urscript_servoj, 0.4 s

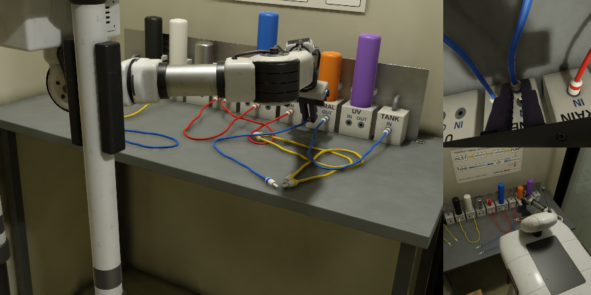R joints 71 95 -93 92 83 -60 24, 848 -236 49, 50 0 -87, 0 100 0, 12. Torso joints 590. Base. Camera -470 -717 479, 81 46 -36, 51 -86 4
servoj([1.2451, 1.6509, -1.6159, 1.6085, 1.4417, -1.0401, 0.4174])
rq_move(228)
set_torso([0.590])
set_base([0.000, 0.000, 0.0000])

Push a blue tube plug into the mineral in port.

servoj([1.2496, 1.6339, -1.6141, 1.6139, 1.4075, -1.0010, 0.4200])
rq_move(255)
